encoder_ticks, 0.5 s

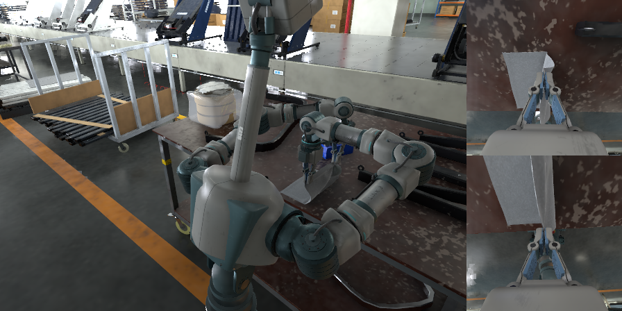R joints 126 16 -89 106 -69 91 -89, 417 17 901, 0 -1 -100, -1 -100 1, 2. L joints 119 10 -89 66 101 -98 56, 611 19 900, 1 -1 -100, 0 -100 1, 2. Torso joints 161. Base. Camera -382 -488 1522, 58 66 -49, 73 -68 -5
3484,2227,1035,3258,1268,3088,1038,2,3399,2167,1039,2799,3193,929,2688,2,161,0,0,2048

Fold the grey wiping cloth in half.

3434,2094,996,3169,1209,3035,1070,2,3352,2299,1019,2918,3160,969,2667,0,161,0,0,2048
